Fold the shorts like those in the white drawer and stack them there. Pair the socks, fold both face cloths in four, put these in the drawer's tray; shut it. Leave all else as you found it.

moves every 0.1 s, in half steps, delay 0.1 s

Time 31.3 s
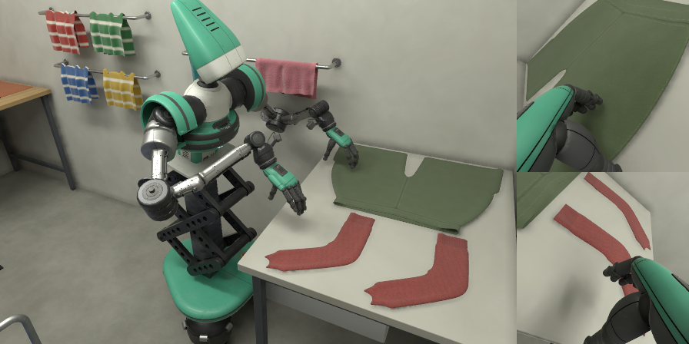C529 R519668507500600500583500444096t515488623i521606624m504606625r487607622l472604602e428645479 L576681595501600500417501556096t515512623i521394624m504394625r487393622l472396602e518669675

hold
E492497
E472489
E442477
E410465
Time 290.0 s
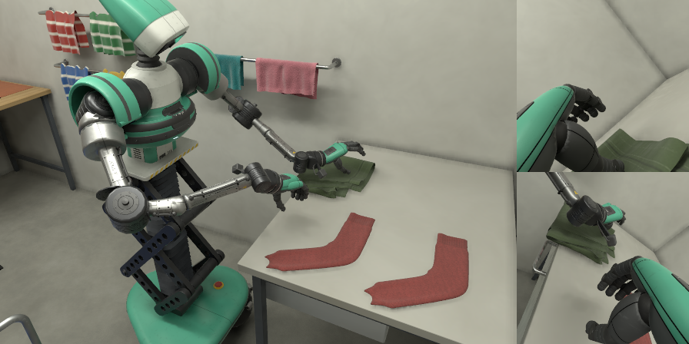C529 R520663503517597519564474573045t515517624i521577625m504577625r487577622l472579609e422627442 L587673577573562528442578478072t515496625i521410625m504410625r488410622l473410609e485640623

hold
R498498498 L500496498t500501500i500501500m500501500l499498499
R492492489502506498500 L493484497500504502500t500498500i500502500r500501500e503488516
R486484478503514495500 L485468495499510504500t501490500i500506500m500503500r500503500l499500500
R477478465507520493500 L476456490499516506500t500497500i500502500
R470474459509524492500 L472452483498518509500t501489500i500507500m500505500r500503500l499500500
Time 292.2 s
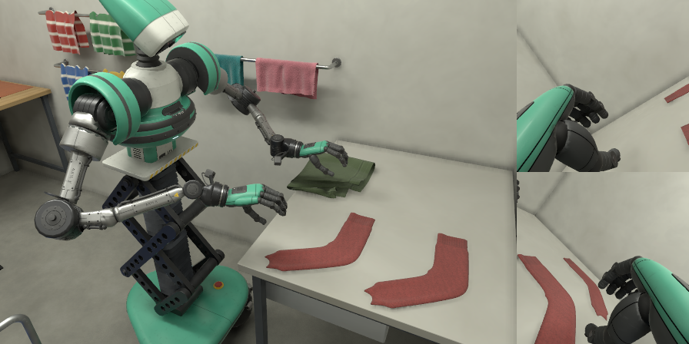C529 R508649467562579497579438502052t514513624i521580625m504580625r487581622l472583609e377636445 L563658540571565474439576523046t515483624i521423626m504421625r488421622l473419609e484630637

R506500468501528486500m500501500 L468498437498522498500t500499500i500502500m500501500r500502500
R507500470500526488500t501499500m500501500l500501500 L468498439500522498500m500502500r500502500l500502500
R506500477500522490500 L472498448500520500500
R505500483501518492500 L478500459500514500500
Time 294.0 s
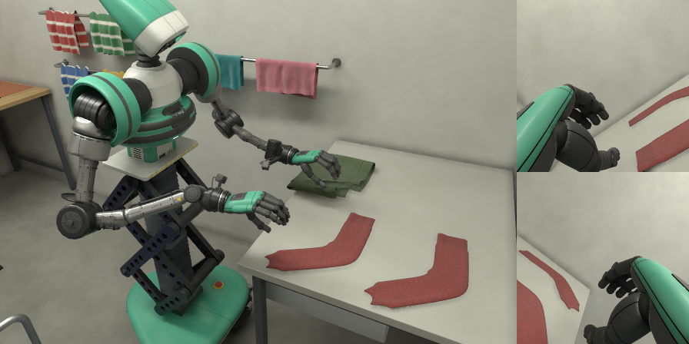C529 R510648458568571482568429482054t515512624i521581625m504582625r487582622l472584609e377650466 L554657522565565460445576535041t515481624i521425626m504425625r488424622l473422609e462653619

Le459520467
hold
hold
hold
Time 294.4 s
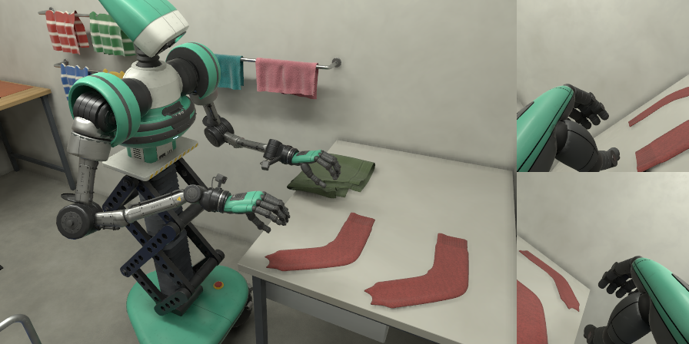C529 R510648458568571482568429482054t515512624i521581625m504582625r487582622l472584609e377650466 L554658522565565460445576535041t515481624i521425626m504425625r488424622l473422609e457655615

B499501500
B494503501
B486507502
B477511504
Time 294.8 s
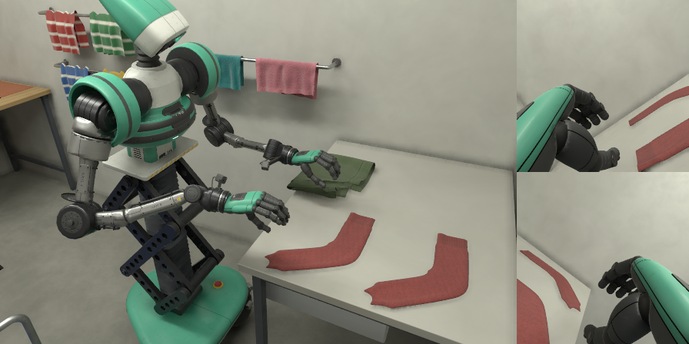C529 R510649459568571482569430482054t515512624i521581625m504582625r487582622l472584609e377650467 L554658523565565460445576535041t515481624i521425626m504425625r488424622l473422609e456655616

L495494507498500498500 B470515505
B464518506
B459521506
B455524507
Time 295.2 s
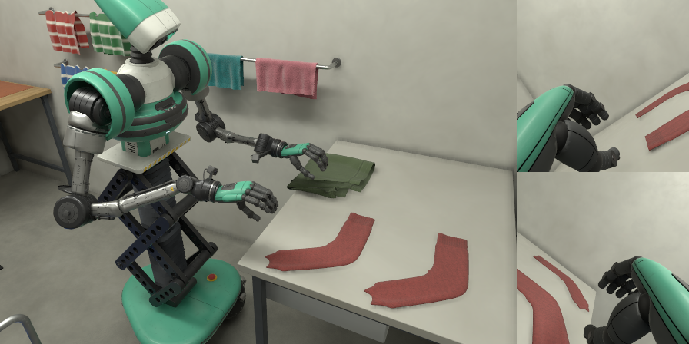C529 R502649473569571483569429483054t515512624i521581625m504582625r487582622l472584609e370650477 L545657538566564461445577533041t515481624i521425626m504425625r488424622l473422609e447655627

B451525508
B447526509
B445527509
B445529509
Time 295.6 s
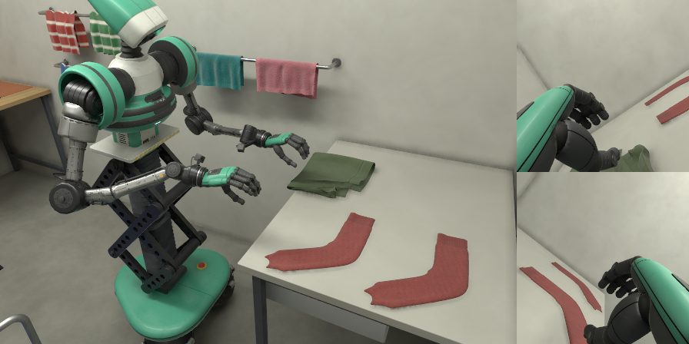C529 R490649495569571485569429485054t515512624i521581625m504582625r487582622l472584609e358650495 L531658561567564463444577532041t515481624i521425626m504425625r488424622l473422609e431655647

B445528509
B446527509
B449526508
B453524507
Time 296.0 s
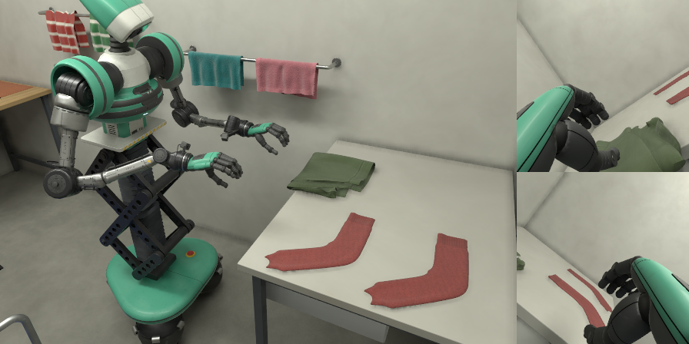C529 R475648518569571487569429487054t515512624i521581625m504582625r487582622l472584609e344650515 L515657586568564464443577530041t515481624i521425626m504425625r488424622l473422609e413655669

B457522507
R502502498 B462519506
B468516505
B475513504
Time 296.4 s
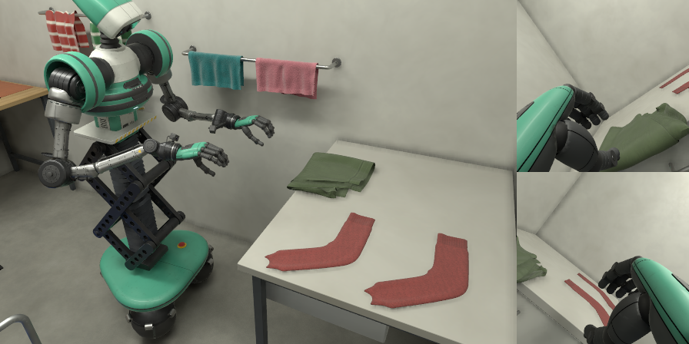C529 R464648536570571488570429488054t515512624i521581625m504582625r487582622l472584609e332650531 L502657604569564465443577529041t515481624i521425626m504425625r488424622l473422609e398655686

B483509503
B490505502
hold
hold
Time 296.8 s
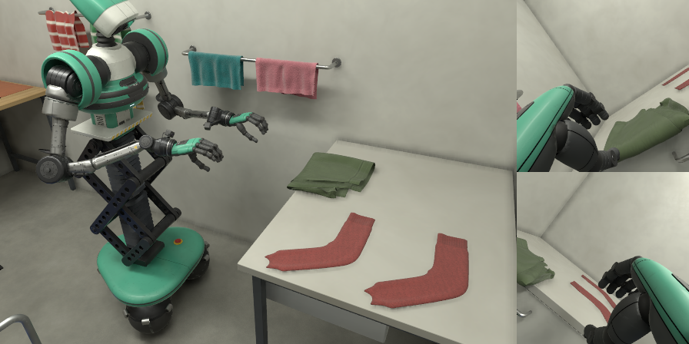C529 R460648542570571488570429488054t515512624i521581625m504582625r487582622l472584609e327650538 L498657611569564466443577528041t515481624i521425626m504425625r488424622l473422609e391655693

hold
hold
hold
hold
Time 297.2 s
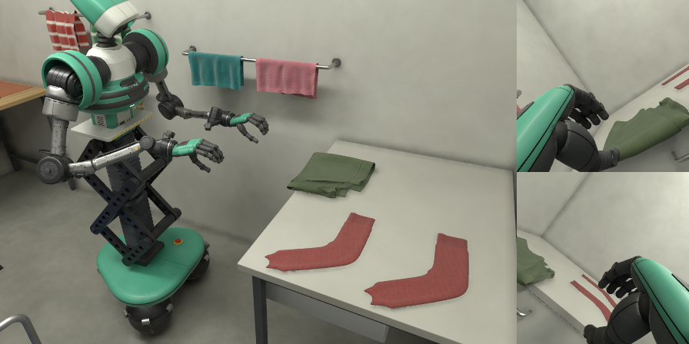C529 R460649542570571489570429488054t515512624i521581625m504582625r487582622l472584609e327650538 L498657610569564466442577529041t515481624i521425626m504425625r488424622l473422609e392655693

R500508500e501510508 L500508500e493510493
R500522498e499528516 L500522498e484526481
R500538498500500502500e500544520 L500538498500500502500e480544476
R500550500e500552522 L500550500e480552476
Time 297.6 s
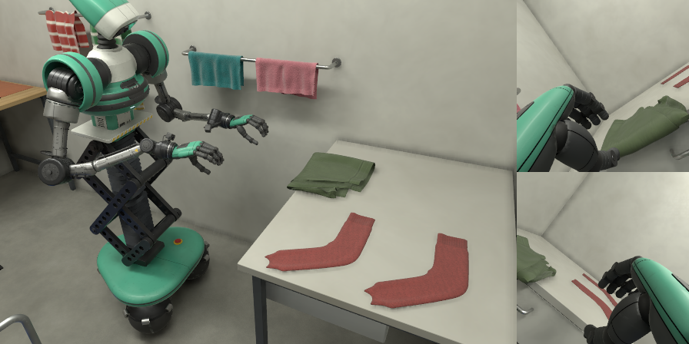C529 R460652542570571489570430488054t515512624i521581625m504582625r487582622l472584609e326653539 L498661610569564466442576529041t515481624i521425626m504425625r488424622l473422609e390658691

R502554500e500554522 L500554500e480552478
R500548500e501550516 L500546500e487550483
R500542500e501548510 L500542500e491548487
R500542500e501548510 L500542500e493548489
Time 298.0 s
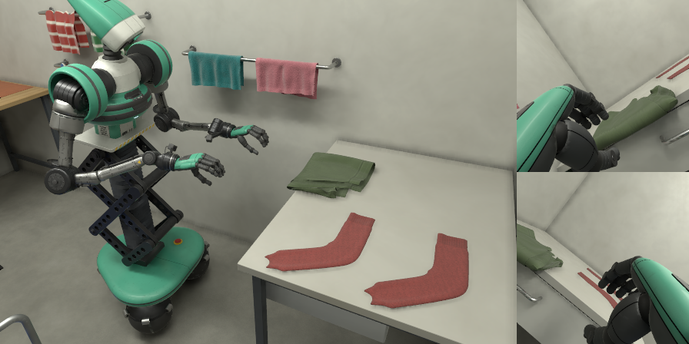C529 R460664542569571489570430488054t515512624i521581625m504582625r487582622l472584609e326666544 L498673610568565466442576529041t515481624i521425626m504425625r488424622l473422609e386671686

R500542500e501548510 L500542500e493548489
R500540500e503548510 L500538500e495546490
R500536500e503548510 L500536500e495546490
R500532500e503548510 L500534500e495546490
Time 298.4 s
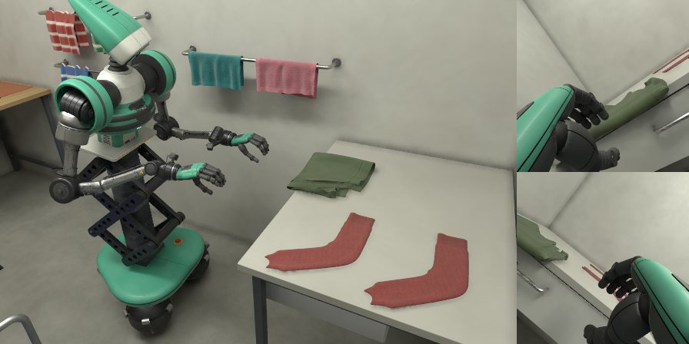C529 R460672542569571489570430488054t515512624i521581625m504582625r487582622l472584609e327674546 L498681610568565466442576529041t515481624i521425626m504425625r488424622l473422609e385679684

R498524500e504548506 L500524500e497546492
R500506500e504530506 L500506500500500498500e497530492
Re503512506 Le497510494
hold
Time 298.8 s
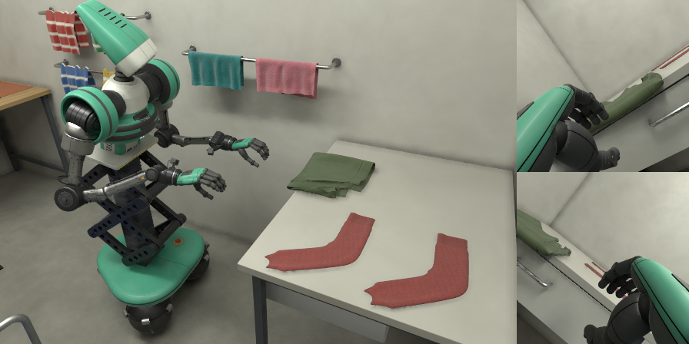C529 R460676542569571489570430489054t515512624i521581625m504582625r487582622l472584609e327684547 L498685610569564466442577529041t515481624i521425626m504425625r488424622l473422609e384688683

hold
hold
L500514482
R500502500 L499528462498500498500
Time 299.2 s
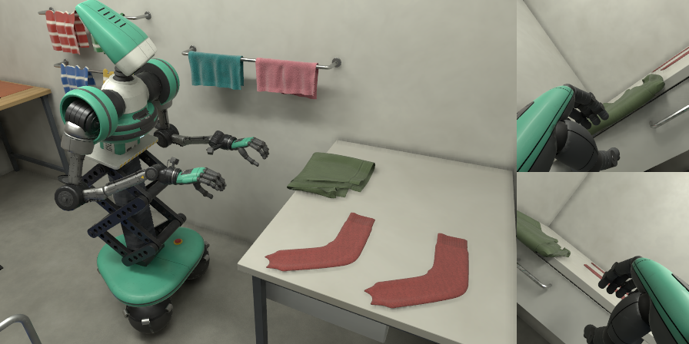C529 R460676542569571489570430489054t515512624i521581625m504582625r487582622l472584609e328683548 L498685610569564466443577529041t515481624i521425626m504425625r488424622l473422609e384687682

L499540440498500496500
L500542432497500494500
L500528454e501502460
L501512484e515502511
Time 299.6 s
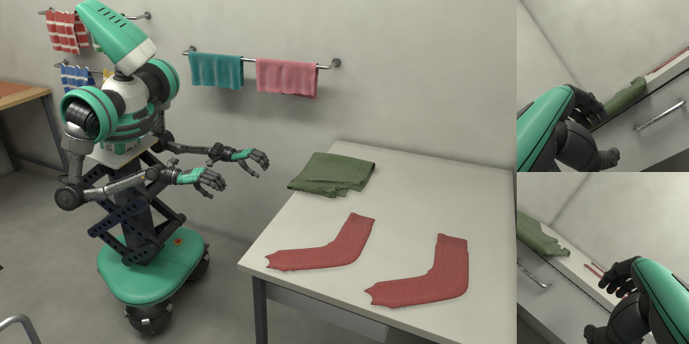C529 R460676542569571489570430489054t515512624i521581625m504582625r487582622l472584609e328683548 L498693597570562465445579527041t515481624i521425626m504425625r488424622l473422609e381688668

Le523502532
Le525500536
Le530500542
Le536498547
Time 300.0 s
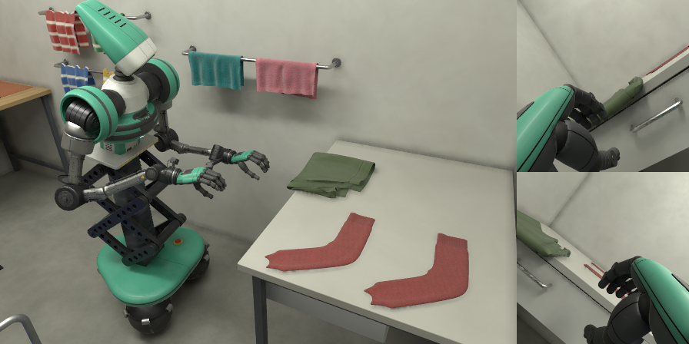C529 R460676542569571489570430489054t515512624i521581625m504582625r487582622l472584609e328683548 L498694597571562465445579527041t515481624i521425626m504425625r488424622l473422609e386688675

Le543494553
L500502498r500501500e548490550
L504518474e539496509
L511536443498502496500e538502471
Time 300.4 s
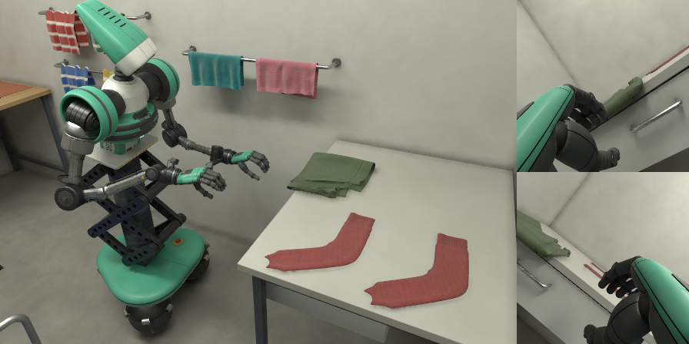C529 R460676542569571489570430489054t515512624i521581625m504582625r487582622l472584609e328683548 L498694596571561465445579527041t515481624i521425626m504425625r488424622l473422609e393687682

L518542426e548502456
L522540426498502496500i500501500l500501500e563496458
L526536430497500494500t500499500m500501500e573488462
L530534433497500494500e581482459
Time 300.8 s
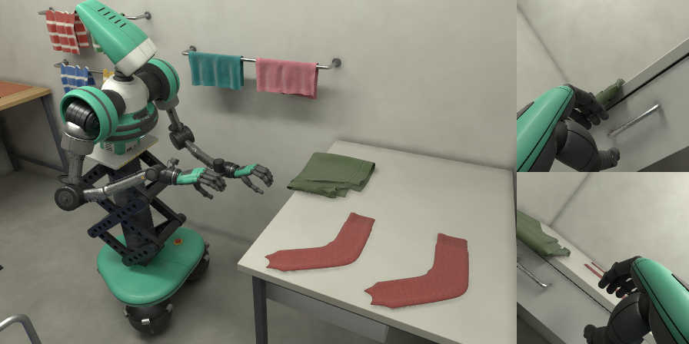C529 R460676542569571489570430489054t515512624i521581625m504582625r487582622l472584609e328683548 L502703581572559463448581527041t515481624i521426626m504425625r488425622l473423609e404687675

L539532434498500496500e578476449
L547528436498502496500
L544520446498502496500
L535516461498500498500
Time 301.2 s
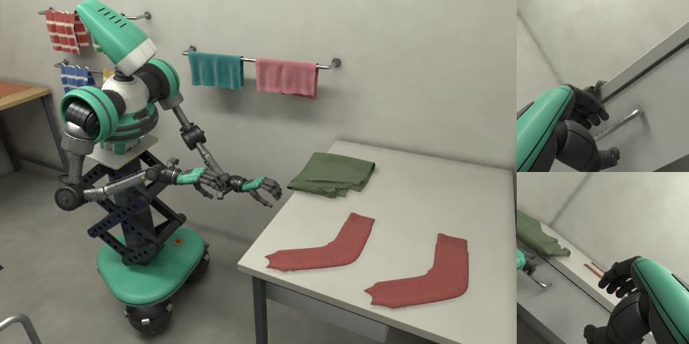C529 R460676542569571489570430489054t515512624i521581625m504582625r487582622l472584609e328683548 L512709565575555462451584525040t515481624i521426626m504426625r488425622l473423609e422681660

L520510478
hold
L500500500
hold
Lr500501500l500501500
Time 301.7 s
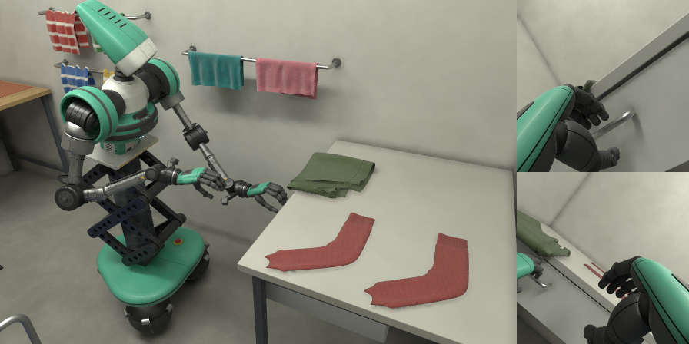C529 R460676542569571489570430489054t515512624i521581625m504582625r487582622l472584609e328683548 L515710563575554462451584524040t515481624i521426626m504426625r488425622l473423609e425679656

L506500497
L513500493t500499500i500501500m500501500r500502500l500501500
L521500490t500496499i500503499l500501500
L529500487t500499500i500502500r500502500l500502500
